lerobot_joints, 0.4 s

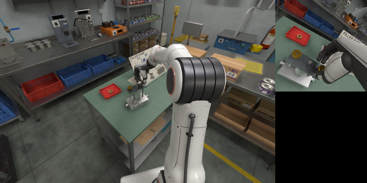R joints 11 18 94 18 45 -61, 710 -42 198, -1 0 -100, 94 33 0, 35, tips 19 36 177, 34 92 178, 9 93 178, -14 57 93, -30 56 84. Torso joints 520. Base. Head -13 42. Camera 23 137 744, 72 -16 -67, -22 -98 0
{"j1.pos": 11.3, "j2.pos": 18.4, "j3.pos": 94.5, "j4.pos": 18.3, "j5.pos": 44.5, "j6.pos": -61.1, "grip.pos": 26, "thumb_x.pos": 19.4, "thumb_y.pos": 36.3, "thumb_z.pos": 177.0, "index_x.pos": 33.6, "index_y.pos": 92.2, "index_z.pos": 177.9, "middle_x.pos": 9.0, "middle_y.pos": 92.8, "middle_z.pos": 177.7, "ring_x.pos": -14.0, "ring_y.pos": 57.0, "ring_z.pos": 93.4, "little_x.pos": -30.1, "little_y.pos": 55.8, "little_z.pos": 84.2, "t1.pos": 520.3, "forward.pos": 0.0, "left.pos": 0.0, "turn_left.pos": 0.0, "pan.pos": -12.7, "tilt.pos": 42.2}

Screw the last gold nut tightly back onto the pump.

{"j1.pos": 13.7, "j2.pos": 16.6, "j3.pos": 97.1, "j4.pos": 20.3, "j5.pos": 45.0, "j6.pos": -65.0, "grip.pos": 22, "thumb_x.pos": 22.0, "thumb_y.pos": 40.7, "thumb_z.pos": 176.5, "index_x.pos": 33.7, "index_y.pos": 91.9, "index_z.pos": 178.0, "middle_x.pos": 8.9, "middle_y.pos": 92.9, "middle_z.pos": 177.7, "ring_x.pos": -14.0, "ring_y.pos": 56.8, "ring_z.pos": 93.2, "little_x.pos": -30.5, "little_y.pos": 55.8, "little_z.pos": 83.5, "t1.pos": 520.3, "forward.pos": 0.2, "left.pos": 0.4, "turn_left.pos": 0.1, "pan.pos": -12.7, "tilt.pos": 42.2}
